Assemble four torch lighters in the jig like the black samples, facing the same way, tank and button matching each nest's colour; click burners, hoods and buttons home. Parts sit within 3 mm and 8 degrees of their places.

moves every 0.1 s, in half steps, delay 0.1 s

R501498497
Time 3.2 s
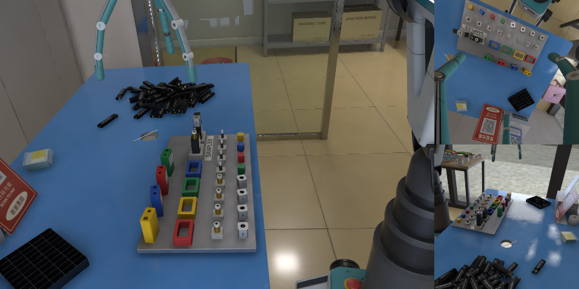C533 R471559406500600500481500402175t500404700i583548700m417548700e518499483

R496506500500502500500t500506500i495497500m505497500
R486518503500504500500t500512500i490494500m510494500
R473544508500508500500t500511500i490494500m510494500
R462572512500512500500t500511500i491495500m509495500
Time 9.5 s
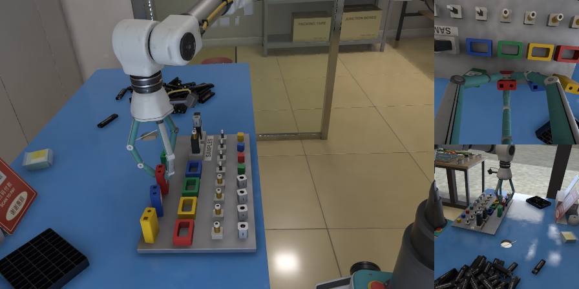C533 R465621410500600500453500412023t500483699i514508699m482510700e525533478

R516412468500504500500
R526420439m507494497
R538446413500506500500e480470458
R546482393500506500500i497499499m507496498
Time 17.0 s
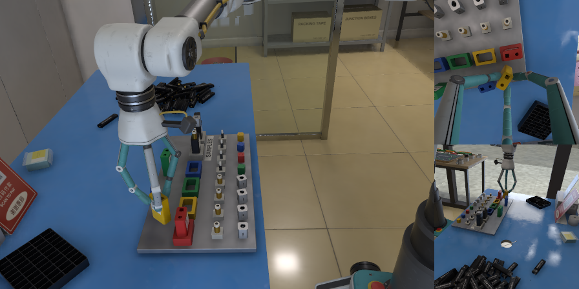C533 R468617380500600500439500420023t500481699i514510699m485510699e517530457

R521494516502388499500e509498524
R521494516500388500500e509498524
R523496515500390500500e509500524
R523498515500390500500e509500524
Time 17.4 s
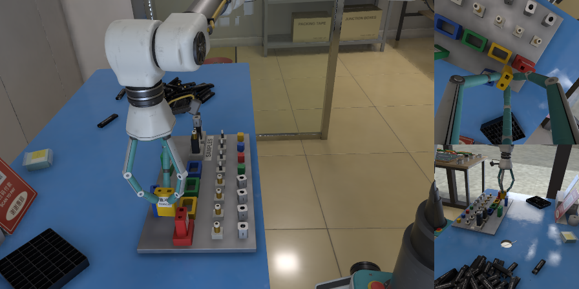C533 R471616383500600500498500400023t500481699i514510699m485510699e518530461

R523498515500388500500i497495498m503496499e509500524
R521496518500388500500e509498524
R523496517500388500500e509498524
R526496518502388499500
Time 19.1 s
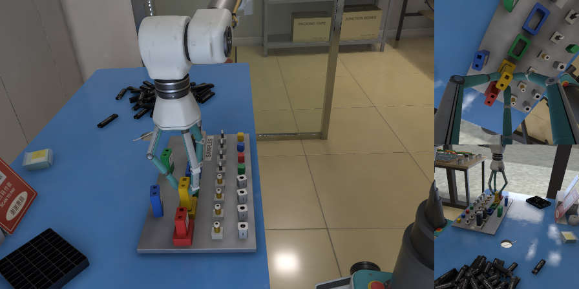C533 R480618391500600500600500496023t500481699i514510699m485510699e522530472

R501524497
R501526497
R502520499i498495499
hold
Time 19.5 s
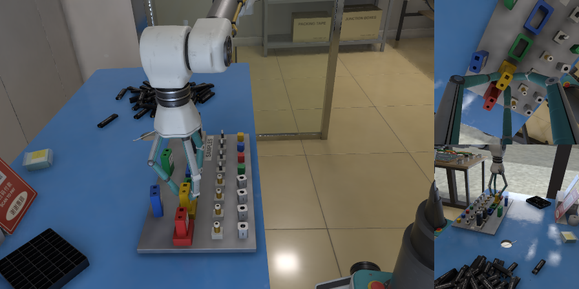C533 R480622391500600500600500496023t500481699i514510699m485510699e522532472

hold
R501500497m502495499
hold
hold
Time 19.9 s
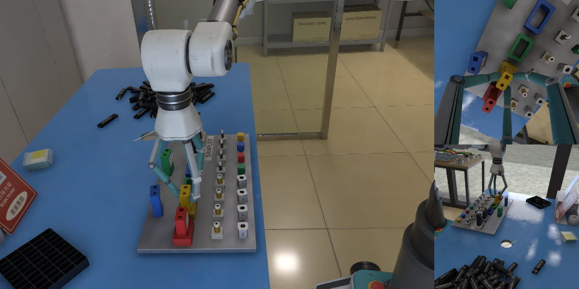C533 R480623391500600500600500496023t500481699i515510699m485510699e522533472

Rt500503499i499497499m501498499
Rt500501500i500500501m500501500
Rt500499500i501500500m499501500
Rt500498500i501501500m498500500
Rt500498500i502501499m497500500
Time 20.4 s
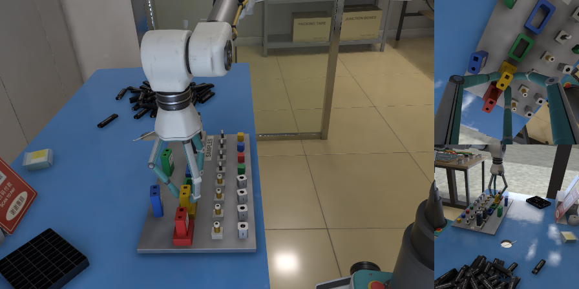C533 R480623391500600500600500496026t500480700i515511700m485511699e522533472

Rt500497500i503501500m497501500
Rt500495500i506502500m495503500
Rm495502500
Ri504501500
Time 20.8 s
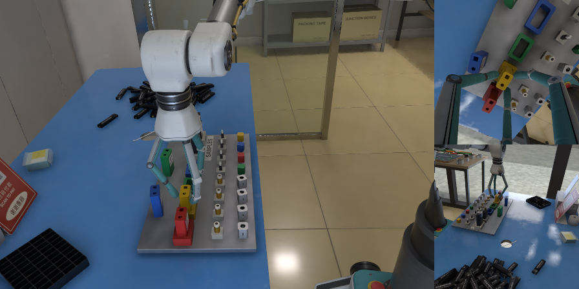C533 R480623391500600500600500496036t500475700i520513699m480513699e522533472

hold
R501488497500498500500
R499468498500494500500
R489450500500490500500
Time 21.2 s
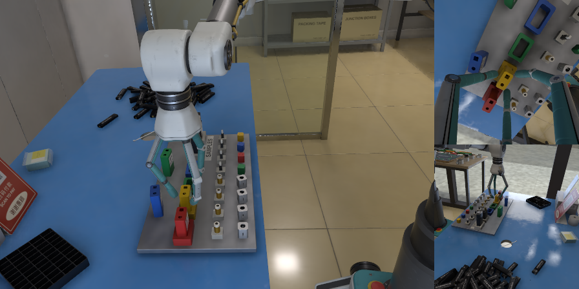C533 R480622391500600500600500497040t500474700i523513699m478514699e522533472

R475438501500486500500
R454450502500482500500
R433476504500480500500e488488473
R427504504500480500500
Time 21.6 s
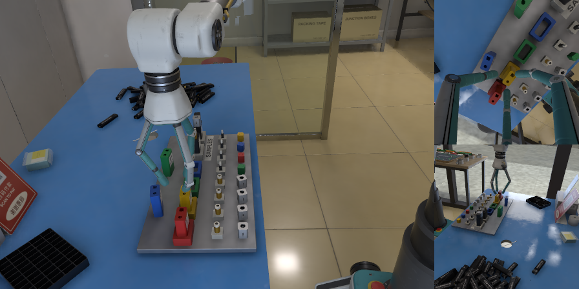C533 R476614392500600499600500505040t500474700i523513699m478514699e522529471

R435520503501484502500
R456522502501490502500
R476514498501494502500
hold
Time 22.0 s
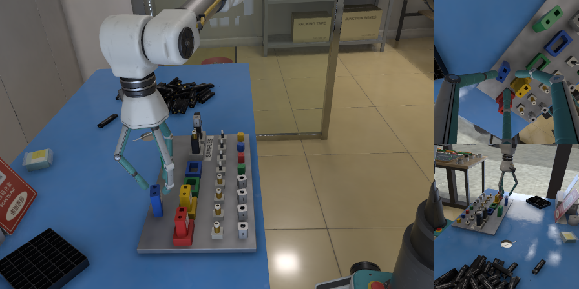C533 R466617392500600499599500513040t500474700i523513699m478514699e520530466

R497500499
hold
hold
R502512499
R502524499
